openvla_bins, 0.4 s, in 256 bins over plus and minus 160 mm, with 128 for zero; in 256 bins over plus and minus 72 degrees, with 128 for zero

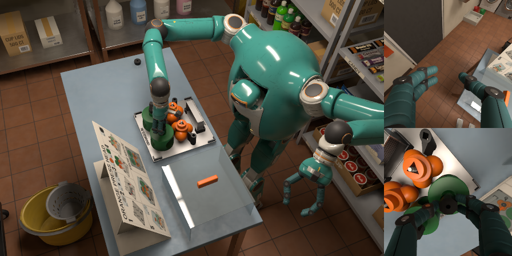R -124 -6 1580, -4 60 80, -31 75 -58, 29, tips 0 -24 146, 12 22 146, -12 23 146. L 298 221 1098, -42 88 24, -82 -48 32, 39, tips 0 29 146, 12 -27 147, -12 -27 147. Base. Camera 1376, 3 -61 -79

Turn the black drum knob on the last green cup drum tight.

128 128 128 127 139 142 25 128 133 126 128 122 126 128 125 127 128 128 128 128 128 128 81 128 128 128 128 128 128 128 128 128 128 128 128
